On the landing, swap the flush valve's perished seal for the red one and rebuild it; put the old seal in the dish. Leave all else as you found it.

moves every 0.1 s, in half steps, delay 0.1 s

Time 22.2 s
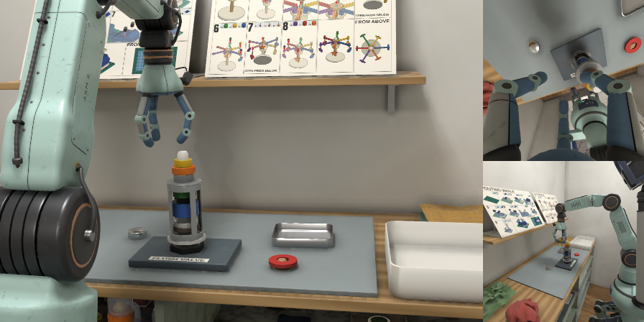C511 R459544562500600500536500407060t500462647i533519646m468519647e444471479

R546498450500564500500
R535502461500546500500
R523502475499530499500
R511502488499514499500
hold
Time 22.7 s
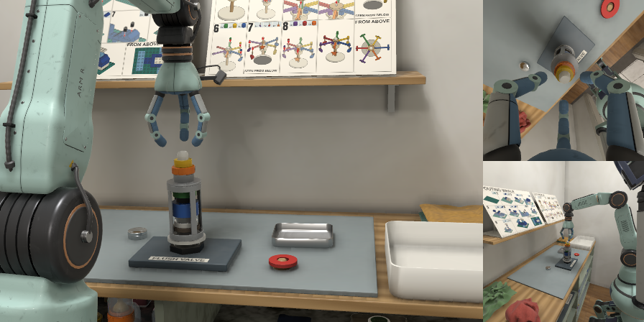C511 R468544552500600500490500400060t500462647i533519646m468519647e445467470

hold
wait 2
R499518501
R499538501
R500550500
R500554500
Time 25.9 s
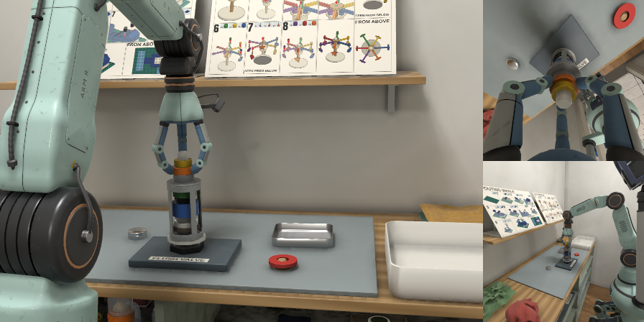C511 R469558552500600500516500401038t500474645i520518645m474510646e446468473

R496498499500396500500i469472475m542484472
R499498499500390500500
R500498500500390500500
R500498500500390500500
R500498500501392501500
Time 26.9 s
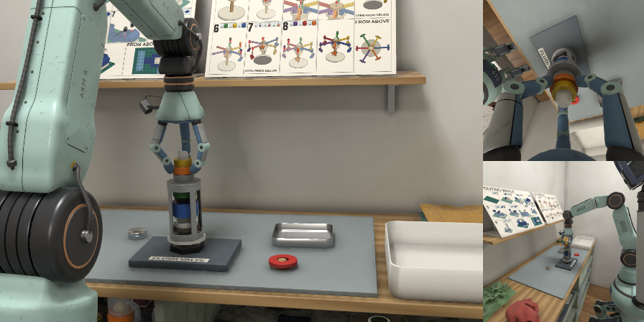C511 R469558551500600500583500555038t500474646i523515646m476513646e445468473

R499498501500394500500i466474474m540481472
R499498501500392500500
R499498501500390500500
R499498501500394500500
R499498501500394500500
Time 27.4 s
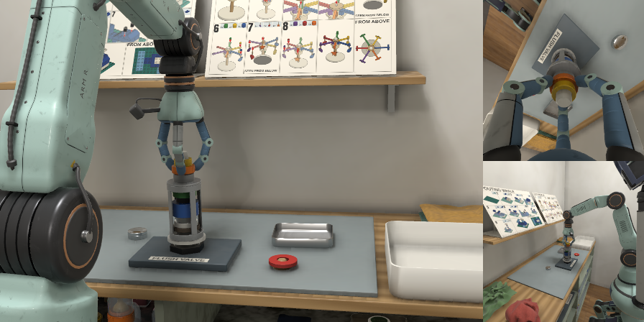C511 R469557551500600500496500600038t500474646i523515646m476513646e445468472

R497498500499390501500
R497498500499390501500
R497498500501390501500i466474474m540482472
R497498500501392501500
R497498500500390500500
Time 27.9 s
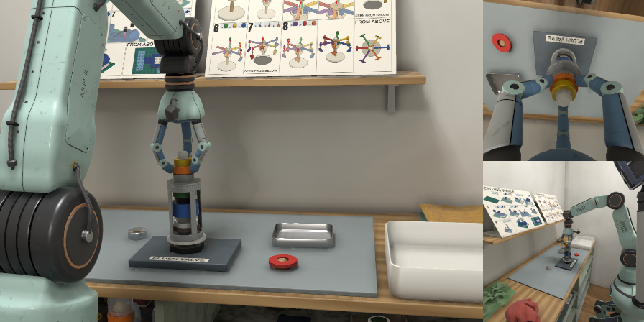C511 R469557552500600500413500549038t500474646i524514646m477513646e445468473

R497498500500392500500
R497498500500392500500
R499498499500392500500
R497498497500392500500i464475472
R499498499500392500500
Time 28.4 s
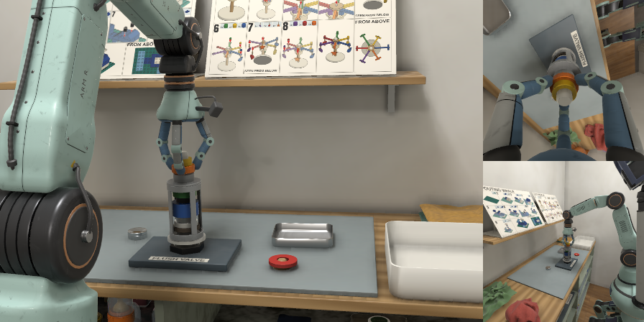C511 R469557552500600500413500451038t500474646i525513646m478514646e446468473

R500498497500418500500
R500498497500460500500
Ri462476472m537479473
hold
hold
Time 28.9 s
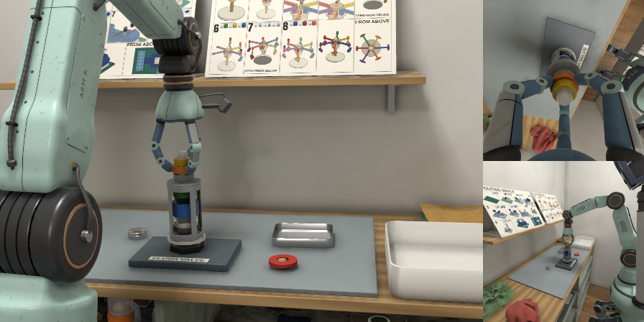C511 R468557552500600500456500410038t500474646i526513646m479514646e445468473

R501498499500506500500t500517493i479486489m521488489
R501498499500516500500t500501500i499500500m501500500
R501498499500550500500t500498500i502501500m498501500
R503500497500586500500t500496500i503502500m497502500
R501500499500600500500t500494500i504503500m494503500
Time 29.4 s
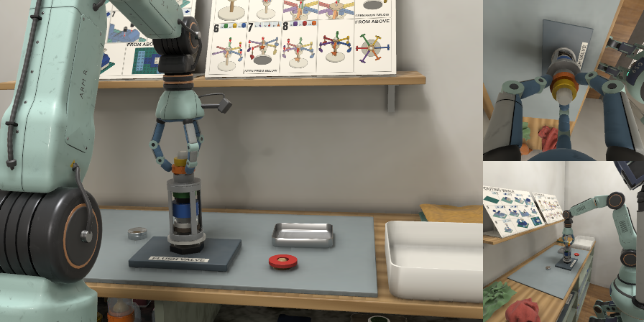C511 R468557552500600500440500420042t500471646i528514646m477515646e445468473

R500500500500604500500t500493500i504503500m493503500
R500500500500604500500t500496500i502502500
R500500500500602500500m497500500
R500500500500602500500i499501500
R500500500500602500500
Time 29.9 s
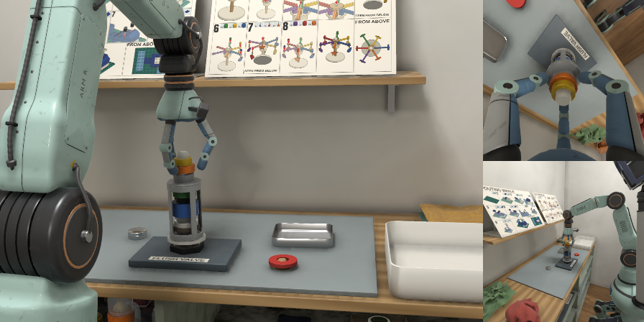C511 R469557552500600500401500513055t500464646i531517646m469518646e445468472

R500500500500604500500
R500500500499602501500
R500500500499604501500
R500500500500604500500
R500500500499604499500
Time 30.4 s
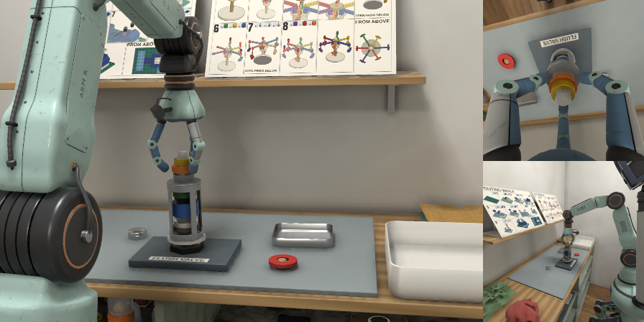C511 R469557552500600500447500585055t500464646i531518646m469518646e446468473

R500500500499604499500
R500500500500602500500
R500500500500602500500
R500500500500602500500
R500500500500602500500
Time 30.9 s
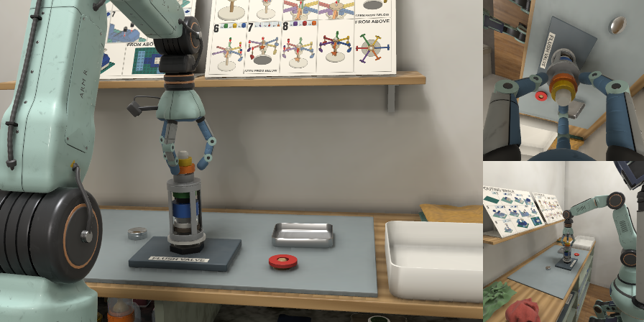C511 R469557552500600500542500591055t500464646i531518646m469518646e445468473

R500500500500602500500
R500500500500602500500
R500500500500602500500
R500500500500602500500
R500500500499604499500
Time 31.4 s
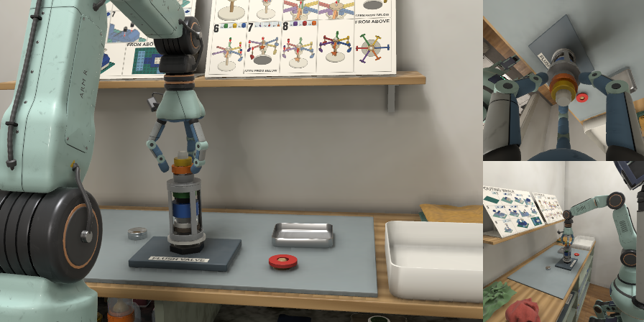C511 R469557552500600500599500517055t500464646i531518646m469518646e445468473

R500500500499604499500
R500500500500604500500
R500500500500602500500
R500500500500604500500
R500500500500604500500
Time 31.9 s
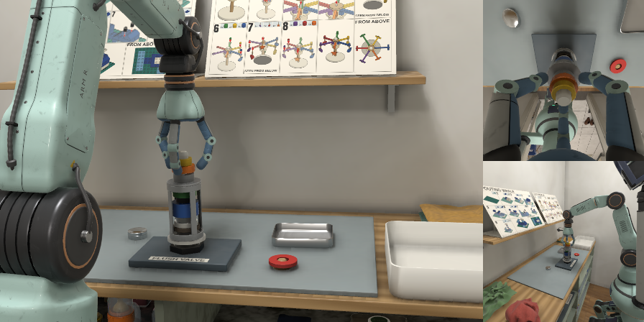C511 R469557552500600500568500427055t500464646i531518646m469518646e446468473

R500500500499604499500
R500500500499594499500
R500500500500560500500
R500500500500522500500
hold
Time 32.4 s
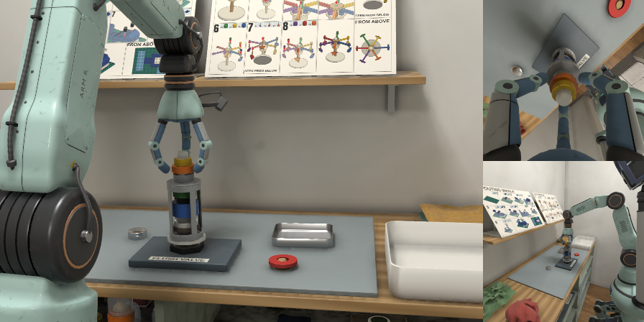C511 R469557552500600500491500400055t500464646i531518646m469518646e446468473

hold
R500500500500492500500t500504500i496498500m504498500
R500500500500484500500
R500500500500470500500t500504500i496498500
R500500500500450500500t500504500i496498500m504498500
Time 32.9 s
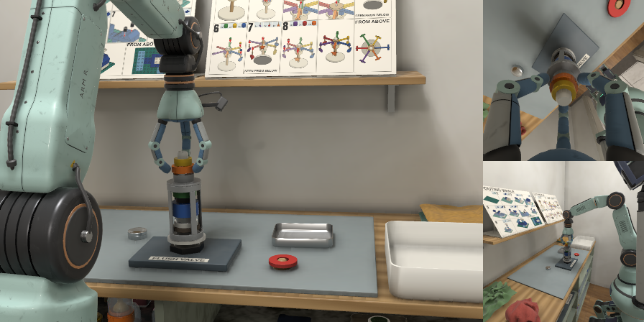C511 R469557552500600500498500400048t500468646i528516646m472516646e446468473

R500500500501424501500t500504500i496498500m504498500
R500500500501404501500t500504500i496497500
R500498500500396500500t500499500i499498500m501500500
R500498500500394500500t500507498i490493496m510494496
R500500500500394500500t500516494i480488490m520489490
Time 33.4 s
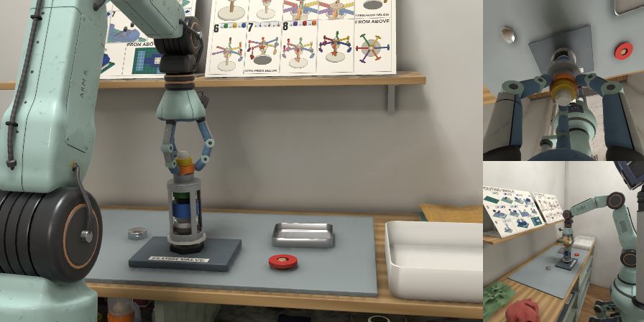C511 R469557552500600500564500423043t500471646i525515647m474515647e445468473

R500500500501392501500t500521491i474484485m526485486
R500498500501392501500
R500498500500396500500
R500498500500392500500m525487487
R500498500500394500500
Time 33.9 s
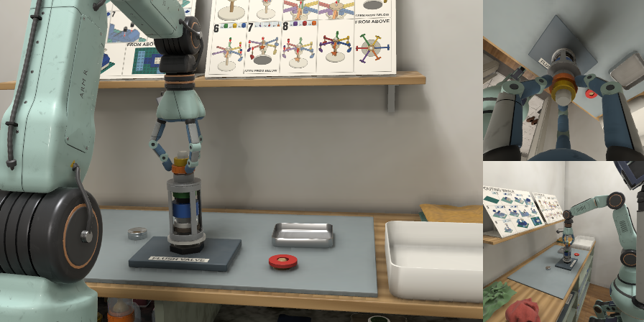C511 R469557552500600500599500513038t500473646i523515646m476513646e445468473

R500498500501396501500
R500498500501392501500
R500498500500392500500
R499498501500392500500
R499498501500394500500
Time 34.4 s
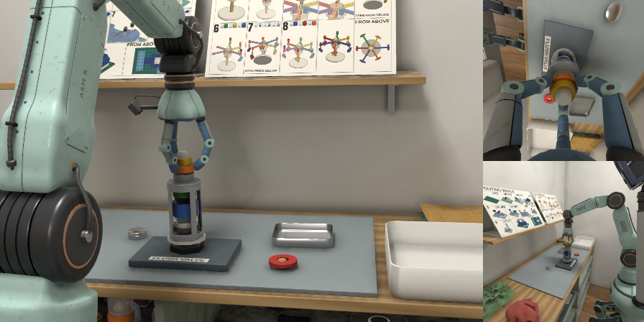C511 R469557552500600500542500591038t500473646i523515646m476513646e445468473

R500498500501394501500
R500498500501392501500
R500498500500394500500
R499498501500396500500
R499498501500392500500
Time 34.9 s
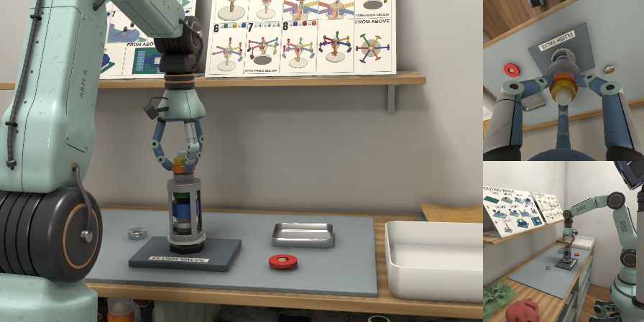C511 R469557552500600500445500584038t500473646i523515646m476513646e445468472

R500498500501394501500
R500498500501392501500
R499498501500396500500
R499498501500396500500
R500498500500394500500
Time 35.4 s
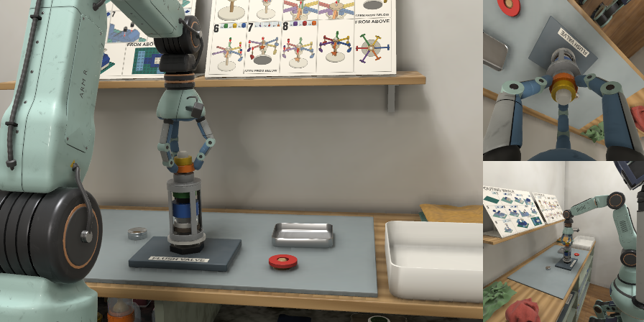C511 R469557552500600500400500498038t500473646i523514646m476513645e445468472

R500498500500394500500
R499498499500394500500
R500498500501402501500
R500498500500440500500m525488487
R500498500500478500500
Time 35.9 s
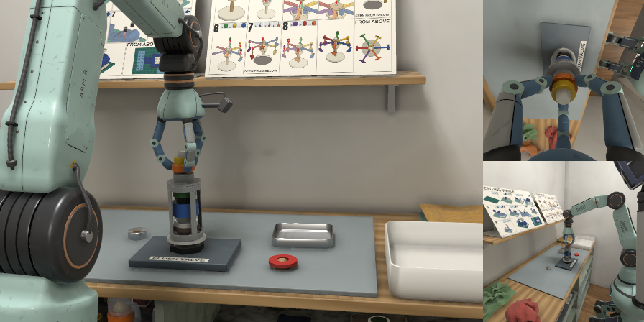C511 R469556552500600500447500415038t500473646i523514646m476513646e445468472

hold
hold
R500498500500504500500t500515494i481488491m519490491
R500500500500516500500t500505499i493496498m507497498
R500500500500550500500t500499500i501501500m499500500
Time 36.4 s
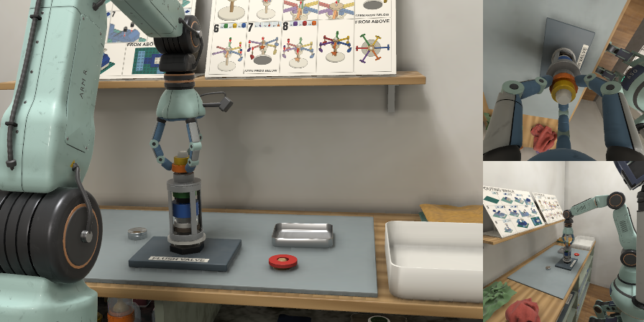C511 R469556552500600500455500411038t500473646i523514646m477514646e445468472

R500500500497584500500t500497500i502502500m497501500
R500500500497598500500t500495500i503503500m496502500
R500500500500600500500t500494500i505503500m494503500
R500500500501604499500
R500500500500604500500
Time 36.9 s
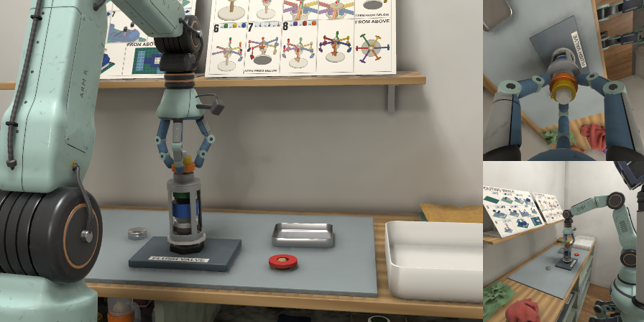C511 R469556552500600500406500465049t500467646i527517647m472516646e445468472

R500500500500604500500
R500500500500602500500i501500500
R499500499499604501500
R500500500499604501500
R500500500499604499500
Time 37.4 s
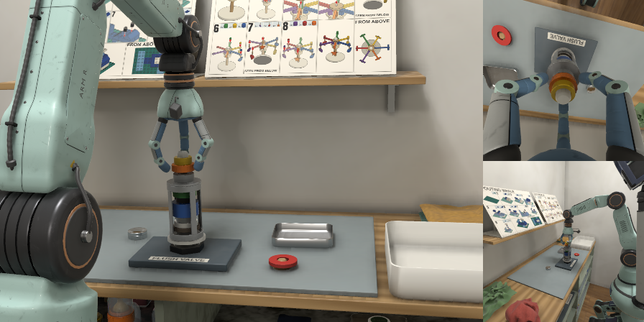C511 R469556552500600500425500566055t500465646i531518647m469518646e445468472

R500500500499604499500m500500501
R500500500500604500500
R500500500500604500500
R500500500500602500500
R500500500500602500500
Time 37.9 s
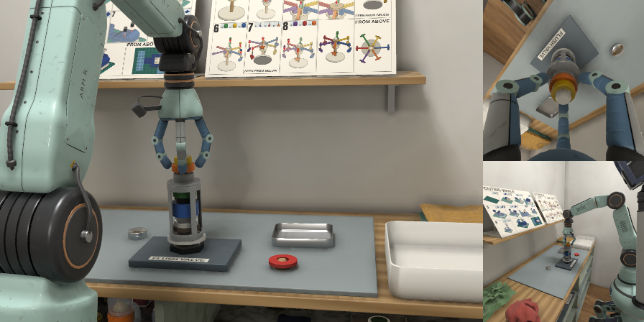C511 R469556552500600500513500599055t500465646i531518647m469518647e445468472

R500500500500602500500
R500500500500604500500
R500500500500602500500
R500500500500604500500
R500500500500604500500
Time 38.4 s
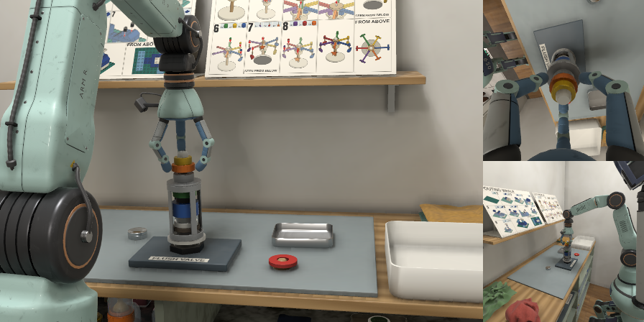C511 R469556552500600500585500553055t500465646i531518647m469518647e445468472

R500500500500604500500
R500500500500602500500
R500500500500600500500
R500500500500602500500
R500500500499602499500
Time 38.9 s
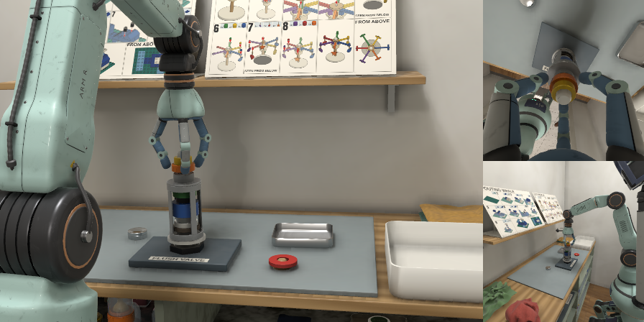C511 R469556552500600500591500459055t500465646i531518647m469518647e445468472

R500500500499602499500
R500500500500604500500
R500500500500602500500
R500500500500594500500
R500500500500560500500
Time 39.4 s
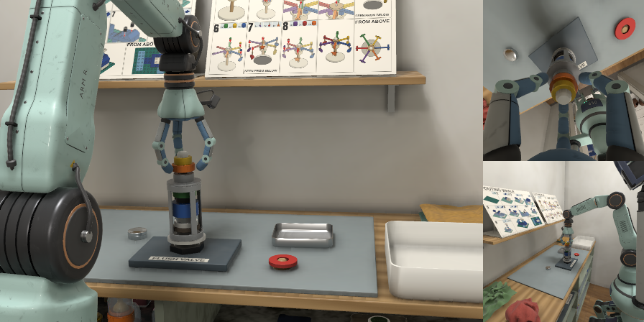C511 R469556552500600500508500400055t500465646i531518647m469518647e445468472

R500500500500522500500
hold
hold
R500500500500492500500t500504501i496497500m505497500
R500500500500484500500
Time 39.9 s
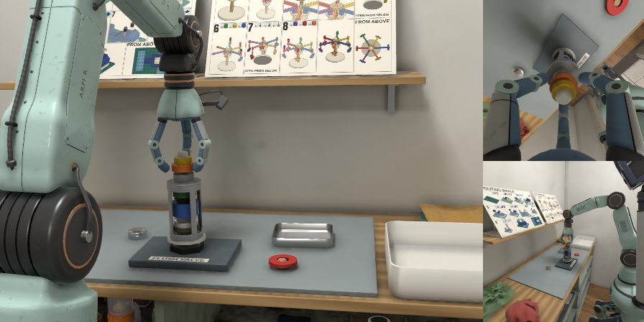C511 R469556552500600500490500401055t500465646i531518647m469518647e445468472

R500500500500470500500t500504500i496497500m505497499
R500500500500450500500t500506500i496498500m505497500
R500500500500426500500t500506500i496498500m505497500
R500500500500404500500t500505500i496498500
R500500500500394500500t500504498i495497498m506497498
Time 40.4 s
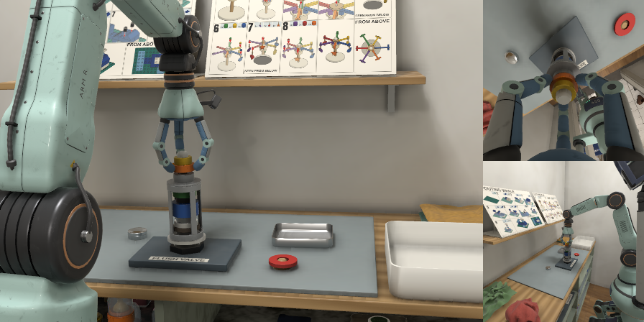C511 R469556552500600500529500404042t500472647i526515647m475514647e445468472

R500500500500392500500t500512495i485491494m516491493
R500500500501396501500t500520491i476485487m526486486
R500498500501394501500t500522490i474484485m528485484
R500498500500392500500
R500498500500392500500
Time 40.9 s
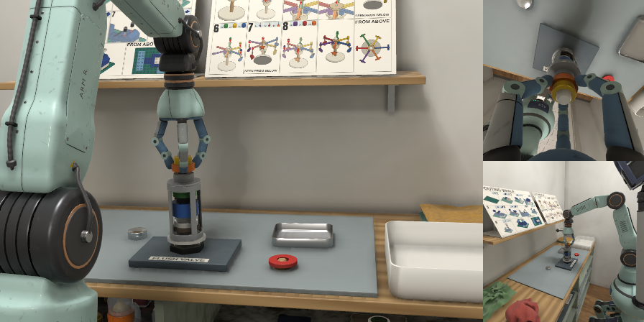C511 R469556552500600500596500473038t500473646i524514646m476513646e445468472

R500498500500396500500i475484486
R500498500500394500500
R500498500501394501500
R500498500501392501500
R499498501500394500500
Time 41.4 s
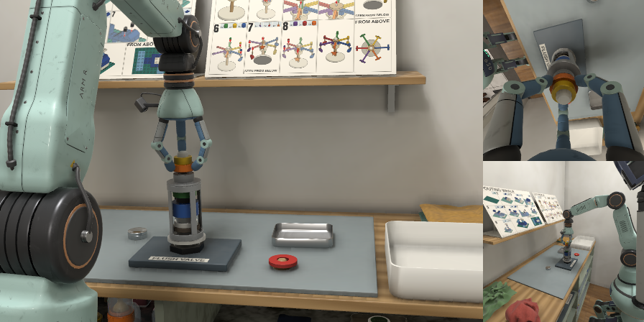C511 R469556551500600500574500568038t500473646i523514646m476513646e445468472

R499498501500394500500
R499498501500394500500
R499498501500392500500
R499498501500392500500
R499498501500394500500
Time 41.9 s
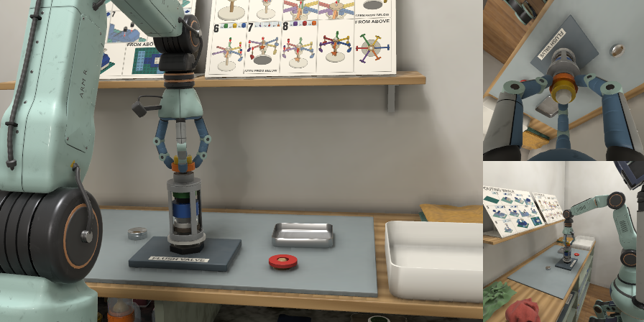C511 R469556552500600500482500598038t500473646i523514646m476513646e445468472

R499498501500394500500
R499498501500394500500
R499498501501394501500
R499498501500394503500
R497498500500392500500
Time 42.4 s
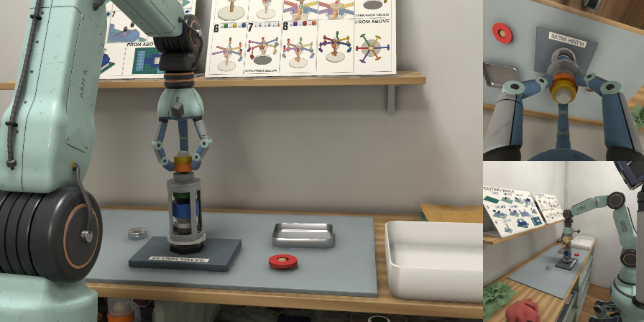C511 R469556552500600500404500528038t500473646i524514646m476513646e445468472

R497498500500394500500
R499498499500396500500
R500498500500392500500m527487485
R499498499501394501500
R499498499501400501500
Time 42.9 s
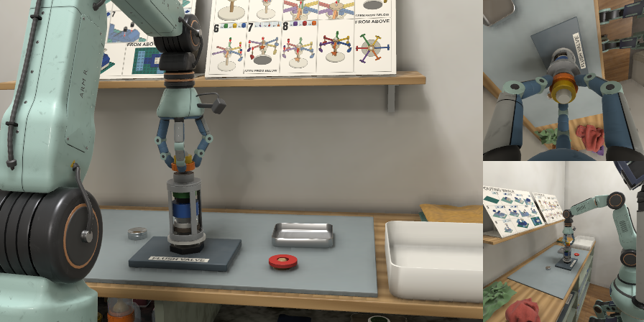C511 R469556552500600500419500442038t500473646i524514646m476513646e445468472

R499498499500438500500
hold
hold
hold
R500498500500504500500t500511496i487492494m514493494
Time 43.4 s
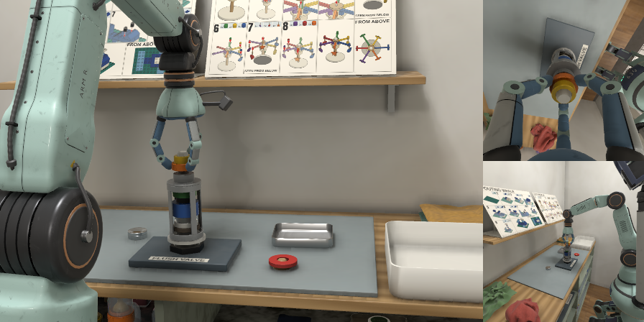C511 R469556552500600500455500411038t500473646i524514646m477513646e445468472

R500498500500514500500t500501500i499500500m501500500
R500498500500550500500t500498500i502501500m498501500
R500498500500586500500t500496500i503502500m496501500
R500500500500602500500t500493500i505504500m493503500
R500500500500604500500t500493500i505504500
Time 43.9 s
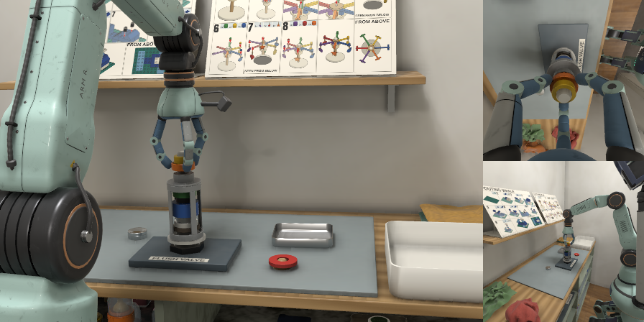C511 R469556552500600500426500432044t500470647i527515646m475515647e445468472

R500500500499604501500t500496500i503502500
R500500500499606501500
R500500500499606499500
R500500500499604499500
R500500500500602500500
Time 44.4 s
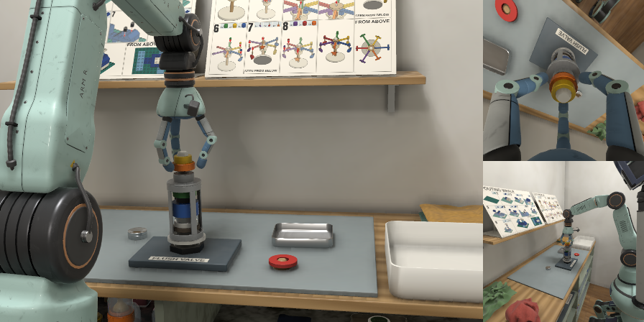C511 R469556552500600500403500526056t500464647i531518647m469518647e445468472

R500500500500604500500
R500500500500606500500
R500500500500604500500
R500500500500604500500
R500500500500604500500
